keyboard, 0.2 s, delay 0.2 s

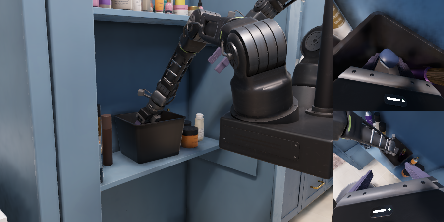R 185 81 1215, -65 76 10, -9 -21 97, 110. L -126 385 1320, -49 81 32, 55 0 84, 61. Camera 476, 0 21 98, 100 -1 0

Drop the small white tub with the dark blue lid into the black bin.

L> f1 x10
